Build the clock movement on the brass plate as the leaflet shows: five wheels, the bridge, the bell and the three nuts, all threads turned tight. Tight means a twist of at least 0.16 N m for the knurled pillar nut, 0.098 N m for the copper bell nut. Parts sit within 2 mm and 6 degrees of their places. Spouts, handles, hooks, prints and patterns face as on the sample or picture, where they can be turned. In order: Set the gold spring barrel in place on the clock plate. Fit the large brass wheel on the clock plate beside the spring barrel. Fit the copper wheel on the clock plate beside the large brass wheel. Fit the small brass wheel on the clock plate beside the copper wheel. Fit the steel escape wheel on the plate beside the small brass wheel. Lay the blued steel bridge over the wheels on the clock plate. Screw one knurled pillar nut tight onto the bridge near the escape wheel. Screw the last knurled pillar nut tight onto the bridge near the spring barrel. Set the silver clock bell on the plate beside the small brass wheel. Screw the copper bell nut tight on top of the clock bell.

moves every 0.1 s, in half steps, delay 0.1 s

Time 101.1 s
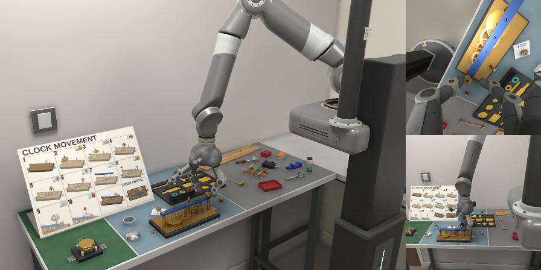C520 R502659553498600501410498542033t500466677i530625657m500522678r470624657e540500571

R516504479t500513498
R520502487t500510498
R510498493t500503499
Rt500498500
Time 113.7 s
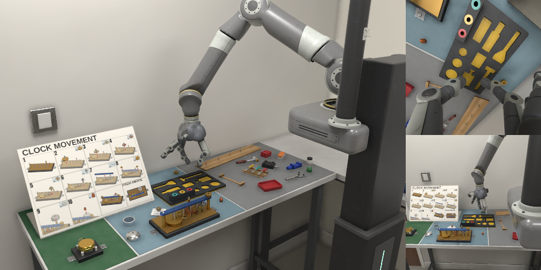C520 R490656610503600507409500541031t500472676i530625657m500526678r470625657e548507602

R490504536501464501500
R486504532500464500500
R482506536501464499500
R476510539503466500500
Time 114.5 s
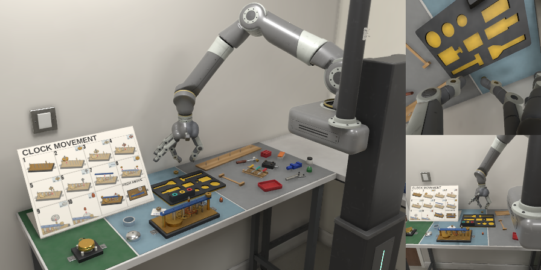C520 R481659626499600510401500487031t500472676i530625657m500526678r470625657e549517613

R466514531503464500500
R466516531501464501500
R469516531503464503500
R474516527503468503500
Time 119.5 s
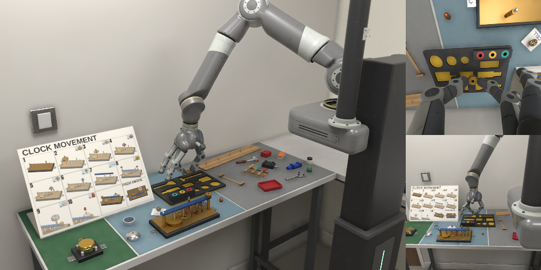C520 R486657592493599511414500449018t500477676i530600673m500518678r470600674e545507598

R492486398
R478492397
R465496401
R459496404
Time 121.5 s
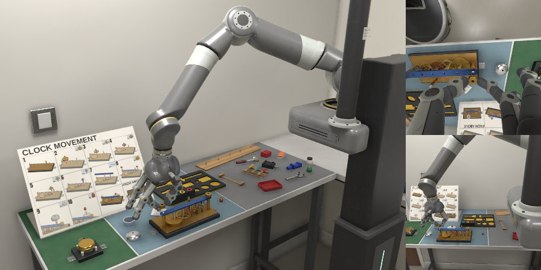C520 R467656525494599511414500449018t500477676i530600673m500518678r470600674e529519560

R506506495
R501506499
R500506500
R500506500501500499500
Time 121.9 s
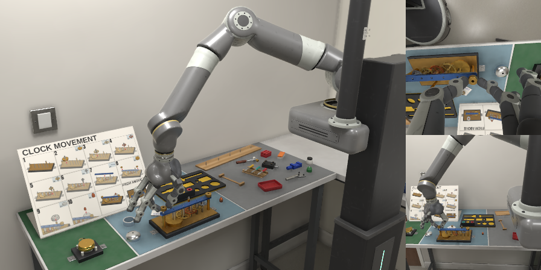C520 R468658524493599511414500449018t500477676i530600673m500518678r470600674e529519559

R500506500
hold
R500500500493500498500
R499500501486500494500
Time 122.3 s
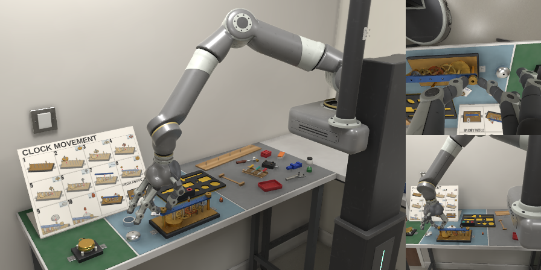C520 R468659524494599512414501449018t500477676i530600673m500518678r470600674e528521558

R500500503483500491500
R499500501485506492500
R499500501490532495500
R500500500496562498500
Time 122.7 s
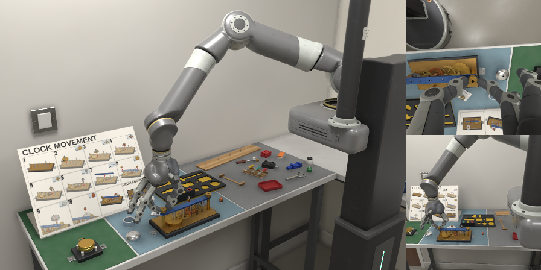C520 R468659524499600501413500451018t500477676i530600673m500518678r470600674e527523566

R500500500500586500500
R500500500501598501500
R500500500500592500500
R500500500499574501500e502494487
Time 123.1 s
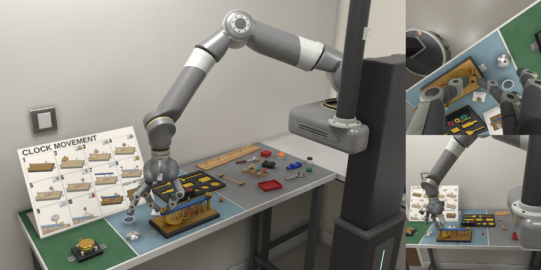C520 R468659524500600500400500508018t500477676i530600673m500518678r470600674e528521562

R500500500500542500500
R500500500500514500500
R499500499t500505499
Rt500503499i500503498m500495498r500503498
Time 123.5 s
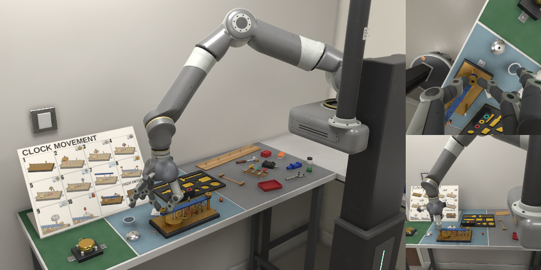C520 R468659524500600500410500543018t500477676i530600673m500519678r470600674e528520560

Ri500504498m500496499r500504498
Rt500501500i500501500m500499500r500501499
Rt500499500i500498501m500501500r500498501
Rt500498500m500502500
Rt500497500m500503500
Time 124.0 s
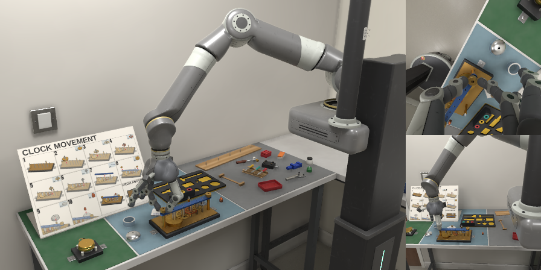C520 R468659524500600500410500543019t500477676i530602673m500519679r470602673e528520560

hold
hold
Rt500500499i500510494m500502500r500510494
R499500501i500514491r500516490
R486502505501500504500i500515490r500518488
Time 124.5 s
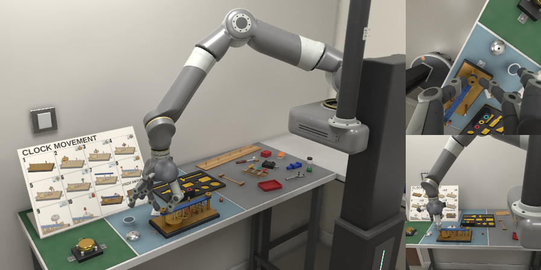C520 R467659524500600500409500543025t500474676i530604671m500523679r470605671e528521560

R474502508504500507500i500512492r500515489
R467500500t500502500
R469502493i500505497
R489504485t500509499i500505497
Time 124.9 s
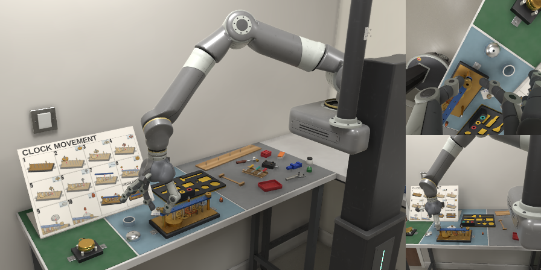C520 R463659523497600501410497542033t500467677i530619662m500523679r470622659e528522559

R520504484t500510498
R541502489t500508499
R545500499t500503499i500501499
R535500514t500499500i500501499r500501499
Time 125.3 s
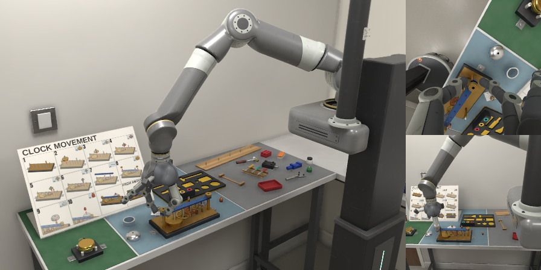C520 R468659521497600502410496543023t500477676i530623659m500523679r470623659e528521556

R526502522m500499499
R532502522i500501499m500494498r500501499
R533502518t500498500m500491497r500501499
R508500520m500488497
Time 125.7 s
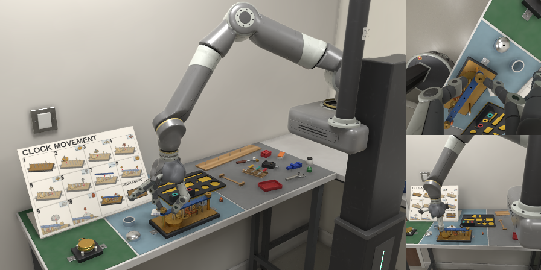C520 R473659525496600502410496543034t500475676i530624658m500532680r470623658e530516558

R478500520m500487496
R460500513m500490497
R458498501m500499500
R465498486m500503502
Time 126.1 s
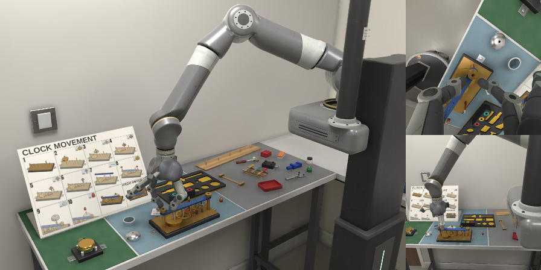C520 R468659528497600502410496543021t500474676i530624658m500519676r470624657e530517560

R472498479t500501500i500501499m500505502
R467498479
R465500483t500508499
R489500483t500511498
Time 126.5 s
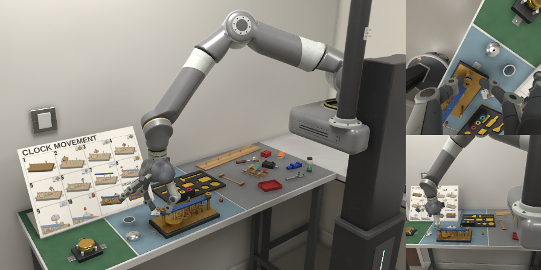C520 R463659523498600501409497542033t500466677i530625657m500523678r470624657e528522558

R522502482t500512498e504490493
R541502489t500510498
R544500500t500503499
R535500514t500498500
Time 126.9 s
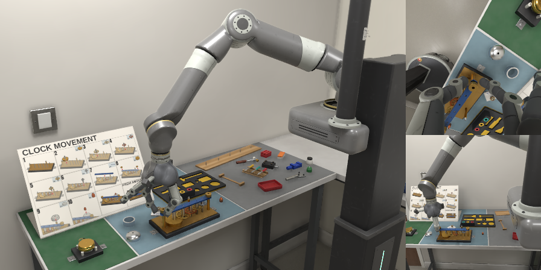C520 R468660521497600502410496543022t500478675i530625657m500523678r470624657e528521557

R528500521
R532502522m500494499
R532502519m500490498
R508502520t500499500m500487497
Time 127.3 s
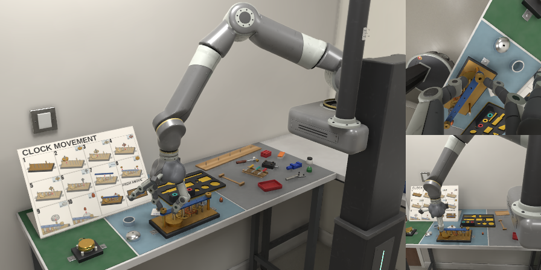C520 R473659525496600502410496543034t500475675i530625657m500533680r470624657e530516558

R478500520m500487497
R460500513m500491497
R458498501m500499500
R466498488m500503501
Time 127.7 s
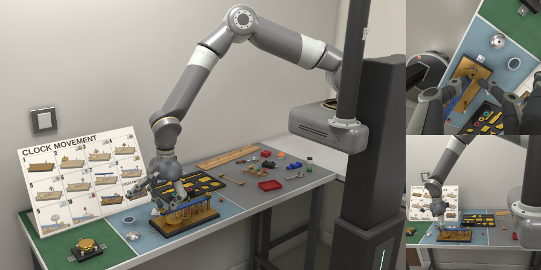C520 R469659528497600502410496542021t500475675i530625657m500520677r470624657e530518561

R472498479m500504501
R465498478
R465500483t500508499m500502501
R489502483t500511498
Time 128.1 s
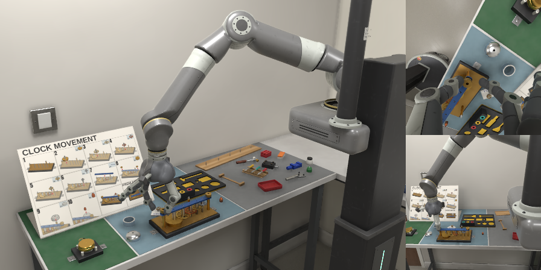C520 R463659523498600501409497542033t500467677i530625657m500523678r470624657e528522559

R522502482t500512498
R541502489t500509498
R544500500t500502500
R535500514t500498500
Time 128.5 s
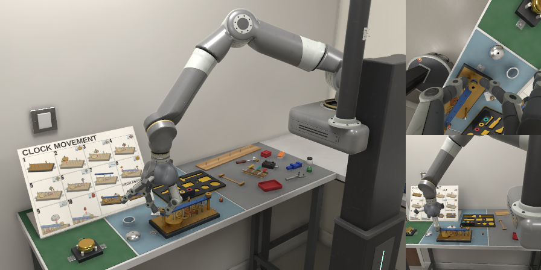C520 R468660521497600502410496543023t500478675i530625657m500524678r470624657e528521556

R528500521
R532502522t500497500m500494498
R531502518m500491497
R508502520m500488496e501500521
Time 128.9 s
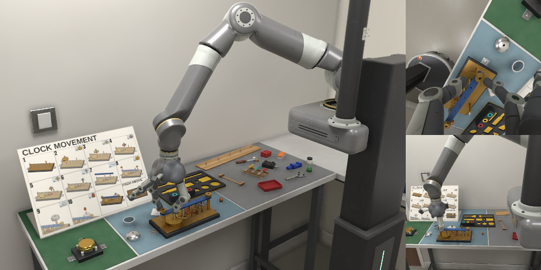C520 R473659525496600502410496543034t500475676i530625657m500532680r470624657e530516558

R479500522m500487496
R461500514m500490497
R456498500m500500501
R465498486m500503502
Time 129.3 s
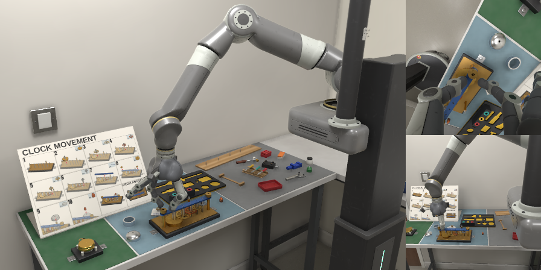C520 R468659528497600502410497543021t500474676i530625657m500519676r470624657e530518561

R472498479m500505502
R467500479m500503501
R467502482t500508499
R489502483t500511498
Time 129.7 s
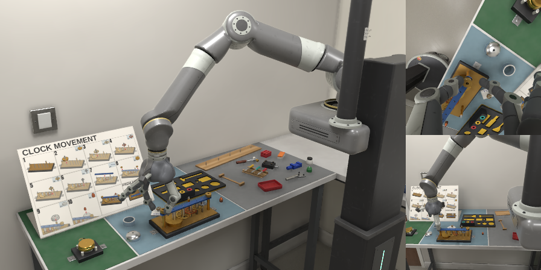C520 R463659523498600501409497542033t500466677i530625657m500523678r470624657e528522559

R518502481t500512498
R520500487t500509498
R510500493t500503499
R500500500t500498500
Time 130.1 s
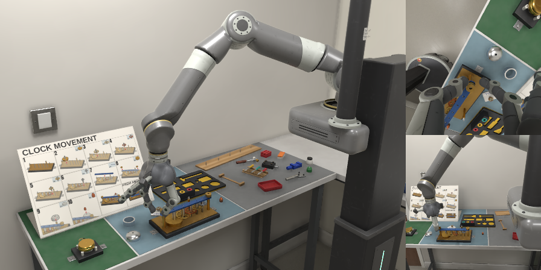C520 R465659520497600502410496543022t500478675i530625657m500523678r470624657e528522556

hold
R504498502t500497501
R521500502
R535502505
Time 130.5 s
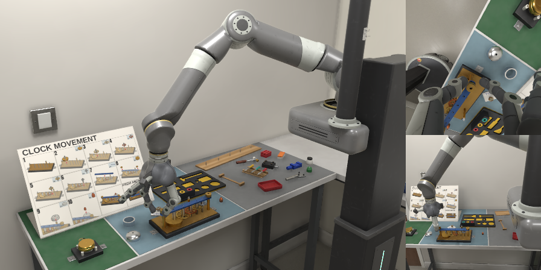C520 R465659520497600502410496543024t500476675i530625657m500523678r470624657e528521556

R535500514t500499500
R528500521
R532502522m500494499
R531502518m500490498
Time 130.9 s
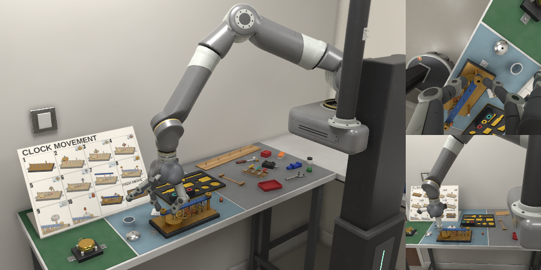C520 R471659524496600502410496542034t500475676i530625657m500532680r470624657e530517557

R508502520m500488497
R479502522m500487497
R463500513
R460498499m500501500
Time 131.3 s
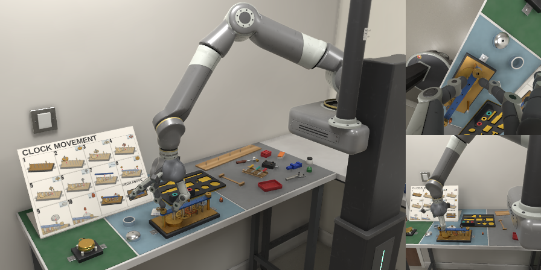C520 R471660528497600502410496543023t500474676i530625657m500521677r470624657e530516560

R468498483
R475498476m500504501
R470498476e492520491
R468502480t500506499
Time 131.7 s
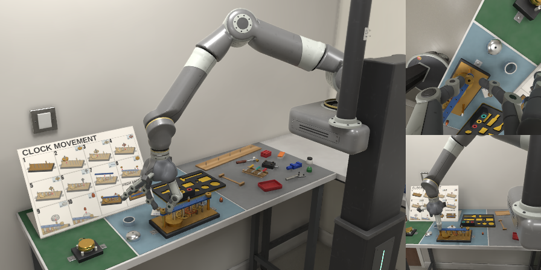C520 R465659524498600502409497542030t500469677i530625657m500523678r470624657e528521559

R489502483t500508498
R519502482t500509498
R536500491
R538500503t500501500
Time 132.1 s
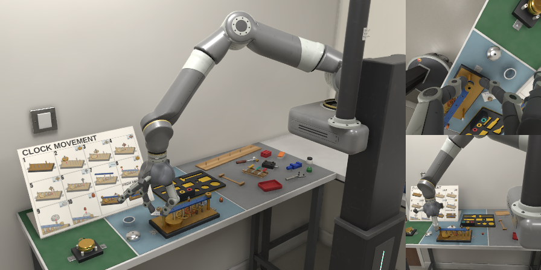C520 R465660520497600502410497543024t500475675i530625657m500523678r470624657e528522557

R529500517t500498501
R525500523
R530502527
R533504524t500499500m500495499
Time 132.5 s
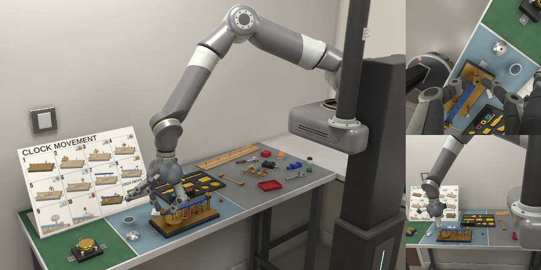C520 R471659523496600502409496542030t500475676i530625657m500529679r470624657e530517558

R512504524m500492498
R481500521m500490498
R463500510m500495499
R463498496m500499500
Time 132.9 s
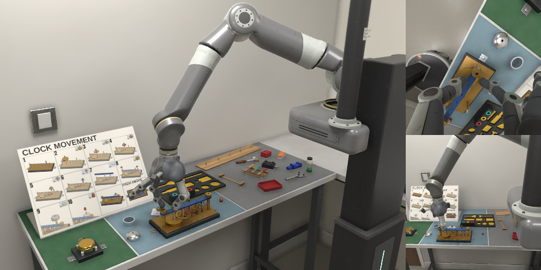C520 R470659528497600502410496543024t500475676i530625657m500522678r470624657e530516561

R472498485m500502500
R474498478
R467498473
R466500472t500505499
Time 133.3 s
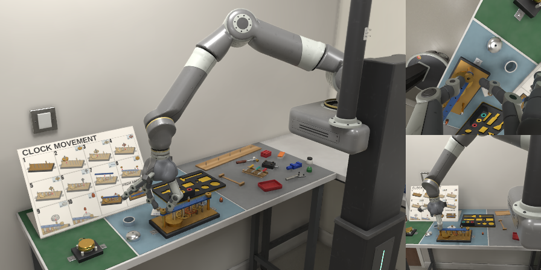C520 R466659526498600502409497542031t500468677i530625657m500523678r470624657e528521560

R487504477t500509498
R515504481t500510498
R520500487
Rt500501500
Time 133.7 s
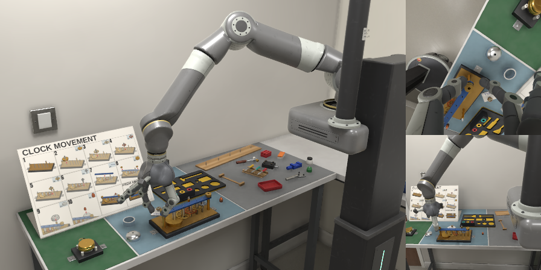C520 R465660520497600502409497542025t500475676i530625657m500523678r470624657e528522556

Rt500499500
Rt500498500
R503498503t500497500m500501500
R508498509499500499500
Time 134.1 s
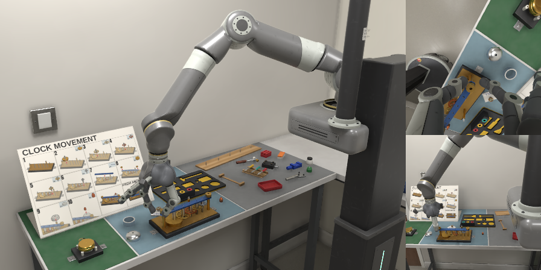C520 R465660520497600502410496543025t500475675i530625657m500523678r470624657e528522556

R509500516497500497500
R511500520499500496500
R511498520499500496500
R507500510
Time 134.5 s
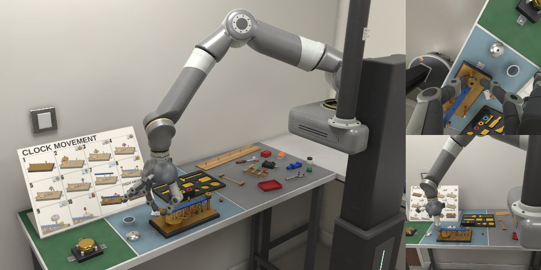C520 R467659523499600501409499542027t500473675i530625657m500524678r470624657e528521558

hold
R500502500
Rt500503500m500497500
Rt500504500m500496500
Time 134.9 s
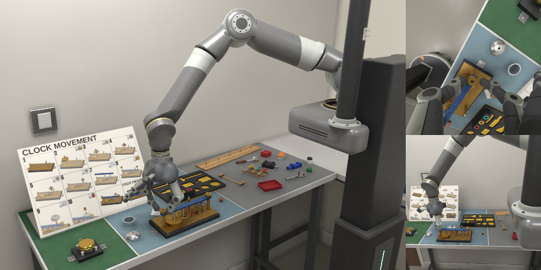C520 R467660524500600500409500542028t500473675i530625657m500524678r470624657e528521560

hold
Rt500504500m500496500
Rt500499500m500496500
Rm500496500
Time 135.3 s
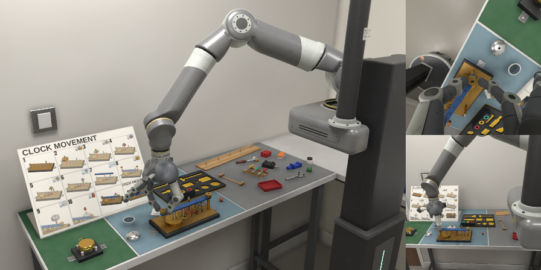C520 R467660524500600500409500542020t500476676i530625657m500520678r470624657e528521560

Rm500496500
Rt500506498i500499501m500493497
Rt500518494i500494505m500477490r500494505
Rt500528488i500493506m500464479r500493506
R503502500t500529487i500493506m500461477r500492506
